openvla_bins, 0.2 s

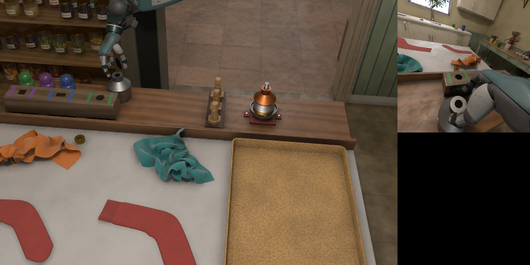R -316 -239 1723, 29 86 42, -72 48 -49, 42, tips 15 8 124, 15 85 126, 6 44 74. Base. Camera 1163, 0 -72 -70

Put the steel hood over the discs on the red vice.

128 136 135 128 128 128 92 128 132 128 128 125 128 128 128 128 128 128 128
